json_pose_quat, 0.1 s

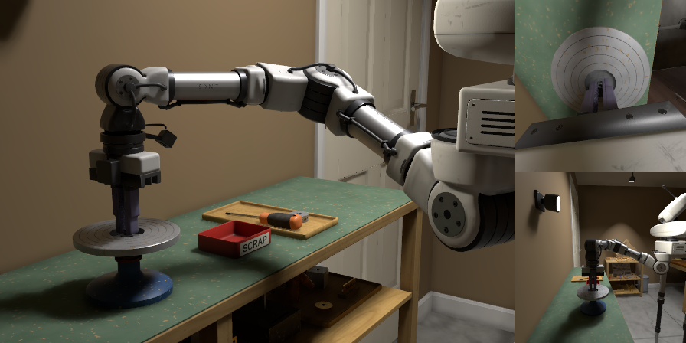R 726 215 114, 0 1 -100, -100 -9 -1, 10. Base. Camera -30 855 405, 60 -78 -21, -79 -61 -1
{"arm": {"position": [0.726, 0.215, 0.114], "rotation": [0.005, -0.739, 0.674, 0.001], "gripper": 0.010}, "base": [0.000, 0.000, 0.000]}

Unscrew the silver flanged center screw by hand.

{"arm": {"rotation": [0.003, -0.884, 0.467, -0.002], "gripper": 0.008}}
